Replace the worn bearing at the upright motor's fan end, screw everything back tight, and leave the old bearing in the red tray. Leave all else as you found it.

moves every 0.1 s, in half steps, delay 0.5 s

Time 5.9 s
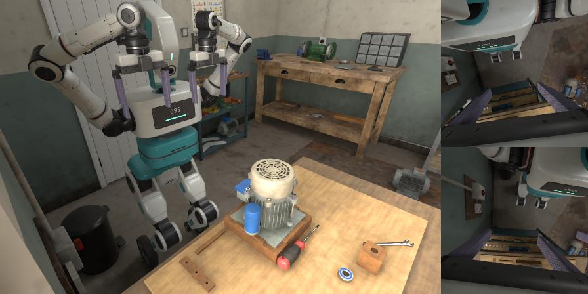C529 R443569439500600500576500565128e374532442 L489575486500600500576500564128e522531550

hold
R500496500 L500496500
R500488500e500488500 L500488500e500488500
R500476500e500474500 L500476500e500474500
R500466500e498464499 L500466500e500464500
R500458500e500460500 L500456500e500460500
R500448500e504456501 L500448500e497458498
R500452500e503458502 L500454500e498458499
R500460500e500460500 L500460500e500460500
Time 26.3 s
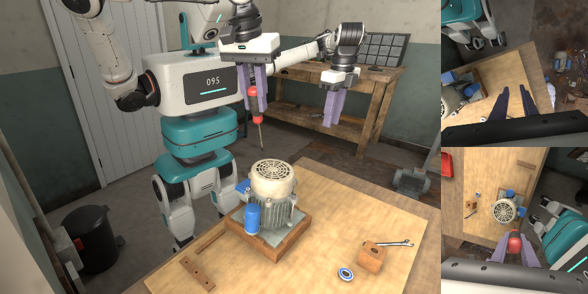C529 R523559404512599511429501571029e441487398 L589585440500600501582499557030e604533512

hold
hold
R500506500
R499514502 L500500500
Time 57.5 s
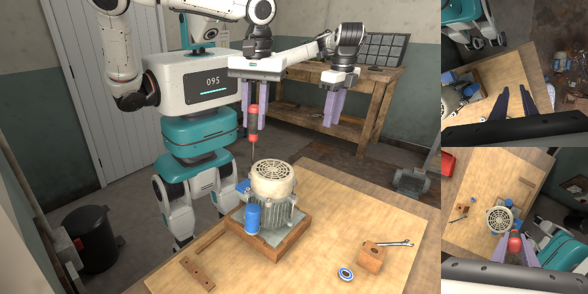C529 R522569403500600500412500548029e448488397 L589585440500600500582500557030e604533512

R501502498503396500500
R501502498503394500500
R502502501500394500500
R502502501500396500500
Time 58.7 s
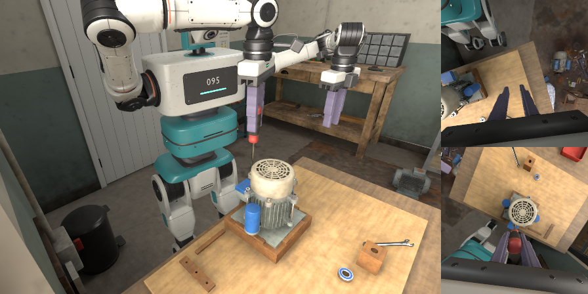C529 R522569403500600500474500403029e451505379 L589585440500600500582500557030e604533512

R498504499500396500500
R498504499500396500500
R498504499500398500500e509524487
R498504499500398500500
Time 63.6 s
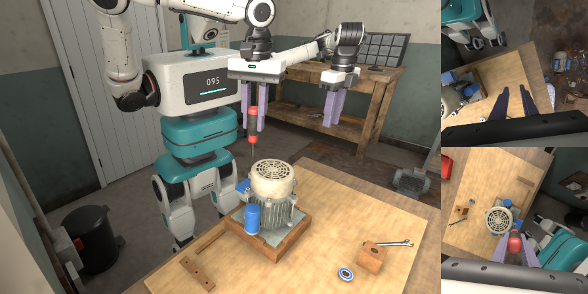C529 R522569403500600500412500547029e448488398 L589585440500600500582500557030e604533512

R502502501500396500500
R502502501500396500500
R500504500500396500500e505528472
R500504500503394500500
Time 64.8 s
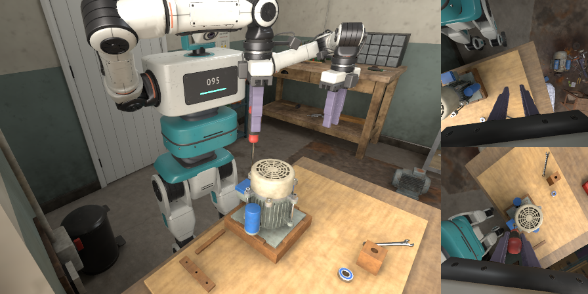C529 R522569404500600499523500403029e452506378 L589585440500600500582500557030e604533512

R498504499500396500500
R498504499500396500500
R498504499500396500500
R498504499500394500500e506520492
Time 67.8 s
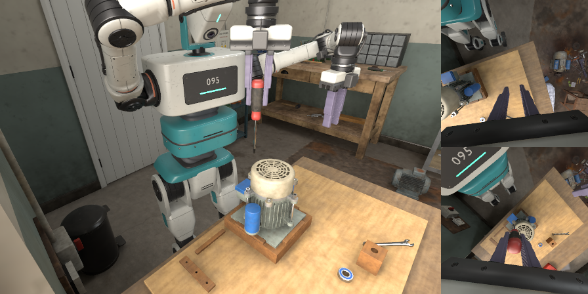C529 R525551402499600500594501465029e454501384 L589585440500600500582500557030e604533512

R544500487500612500500
R545498488498612499500
R545500488498612499500
R542502488498612499500
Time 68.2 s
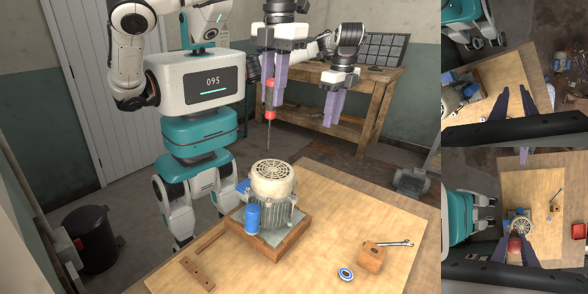C529 R534551400500600500534500406029e461497392 L589585440500600500582500557030e604533512

R537508489498610499500
R529516491500610500500
R519526494501612498500
R510536497498612499500e504504498
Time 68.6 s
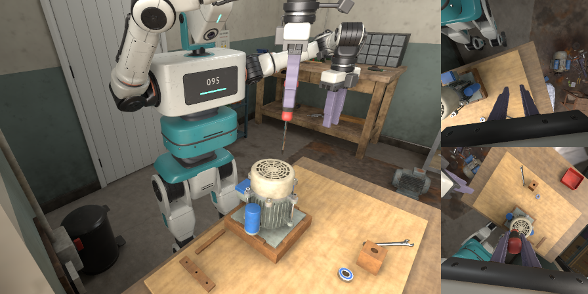C529 R544551397500600500451500413029e470497400 L589585440500600500582500557030e604533512

R503542500500612500500e497504490
R500546500500612500500e494504484
R498544499500608500500e495506482
R499538502500582500500e498508486
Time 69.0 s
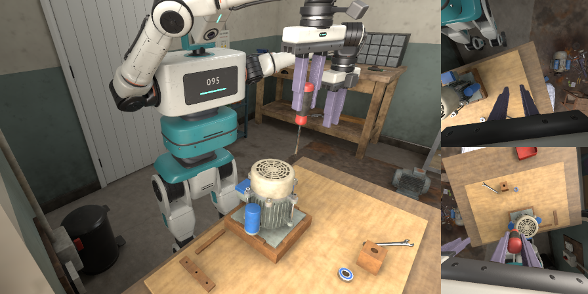C529 R551555395500600500402500480029e477500404 L589585440500600500582500557030e604533512

R500528500500550500500e499504492
R500522500501524498500
R499518502
hold
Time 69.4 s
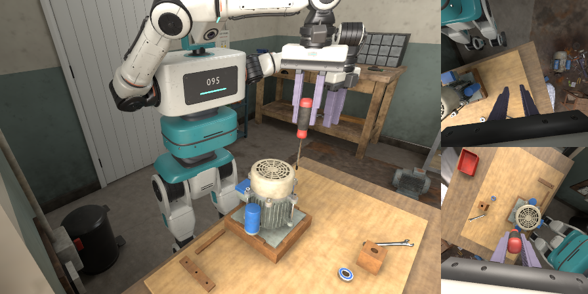C529 R551565395500600500420500560029e476501402 L589585440500600500582500557030e604533512

R500508500500492503500
R503508500500456503500
R502508501500418503500
R500508500500400500500
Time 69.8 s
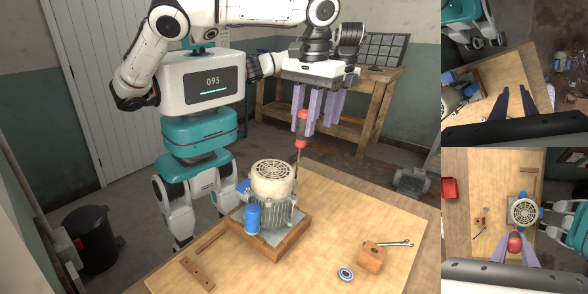C529 R551569395501600500437501577029e475501400 L589585440500600500582500557030e604533512

R500508500502396501500
R502508501502396501500
R503504500500396500500
R502504501500398500500
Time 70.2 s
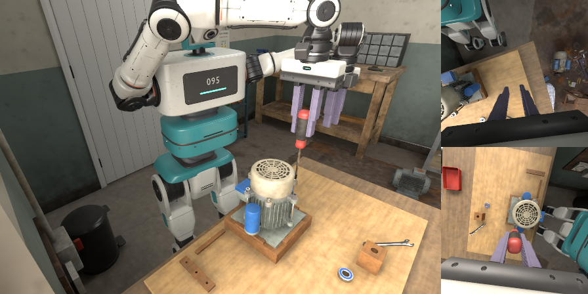C529 R552569395500600499416500554029e476503398 L589585440500600500582500557030e604533512

R502504501500398500500e502514490
R503504500500396500500
R502504501500396500500e500508493
R502502501500398500500
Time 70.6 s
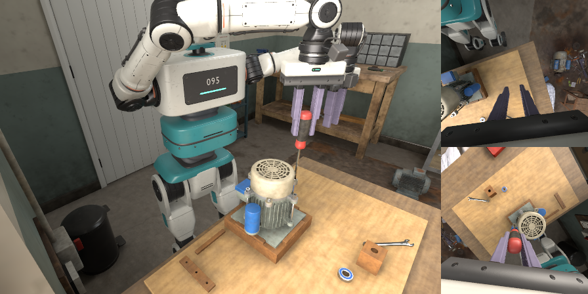C529 R552570395500600500402500478029e477507394 L589585440500600500582500557030e604533512

R500502500500406500500
R501502498501442498500
R501502498501478498500
hold
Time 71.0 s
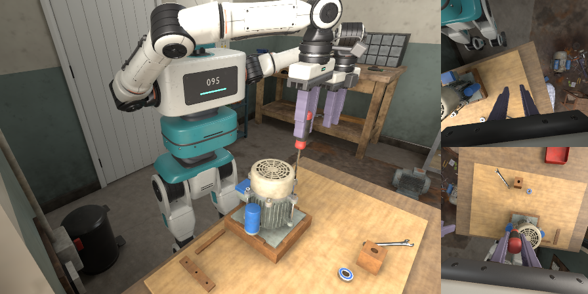C529 R552570395500600500446500416029e477510392 L589585440500600500582500557030e604533512

R502502501500500500500
hold
R500502500500492500500
R500502500500452500500
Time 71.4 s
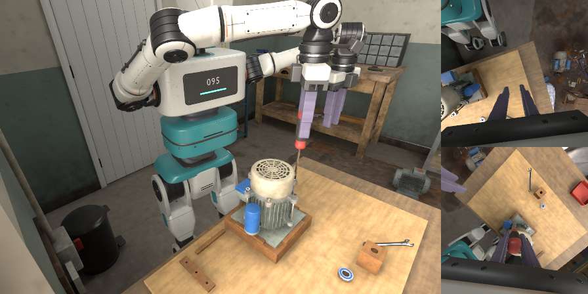C529 R552570395500600500488500401029e477512390 L589585440500600500582500557030e604533512

R500504500500410500500
R500504500500392500500
R500504500500388500500e501512491
R500504500500388500500
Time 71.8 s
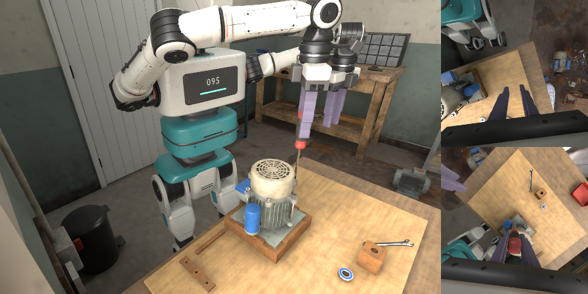C529 R552570395500600500491500400029e477512390 L589585440500600500582500557030e604533512

R500504500500388500500
R498504499500388500500
R498504499500388500500
R498504499500386500500
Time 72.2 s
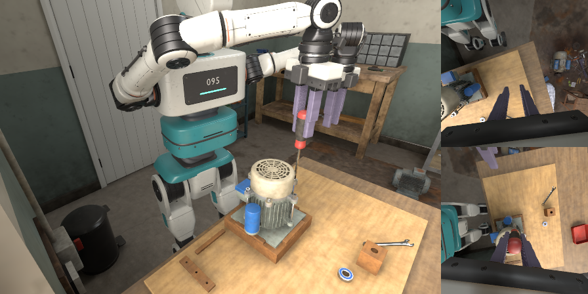C529 R552570396500600500562500421029e478515388 L589585440500600500582500557030e604533512

R498504499500386500500
R500504497500388500500e502510494
R500504497500388500500
R501504498500388500500
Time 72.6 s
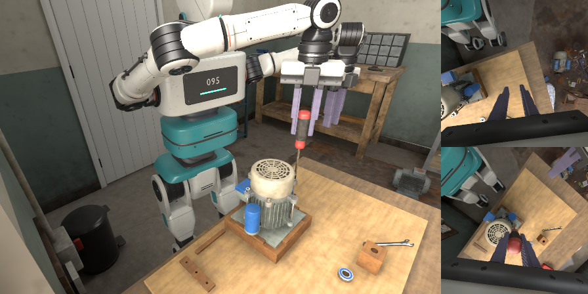C529 R551570396500600500600500495029e478518386 L589585440500600500582500557030e604533512

R501504498500394500500
R501504498500434500500
R501504498500478500500
R500504500500496500500
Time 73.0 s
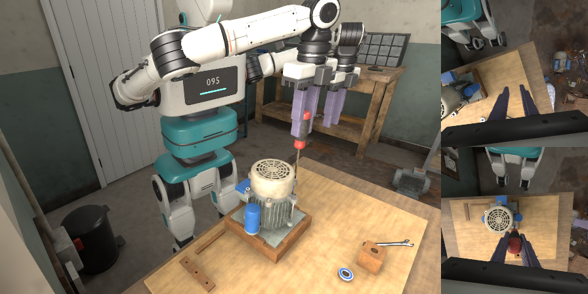C529 R551570396500600500569500572029e479521385 L589585440500600500582500557030e604533512

hold
R500502500
R500496500
R502492501500508500500
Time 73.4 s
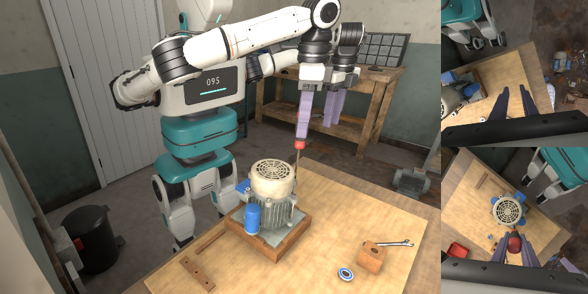C529 R551570395500600500526500597029e479522384 L589585440500600500582500557030e604533512

R502490501500544500500
R499496502500584500500
R499498502500600500500
R502498501500602500500e495482507
